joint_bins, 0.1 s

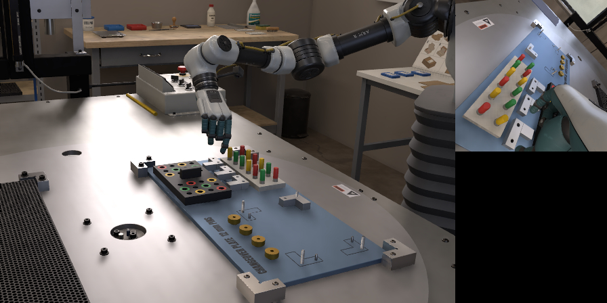R joints 30 59 62 85 -89 -74, 436 -577 71, 6 -3 -100, 61 79 1, 37, tips 14 11 124, 15 82 125, 6 43 74, -10 40 66, -21 39 60. Torso joints 406. Base. Camera 1656 45 533, -85 -41 -33, -45 89 4

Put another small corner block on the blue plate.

129 126 125 126 129 125 99 128 128 128 128 128 128 128 128 128 128 128 128 128 128 128 128 128 128 128
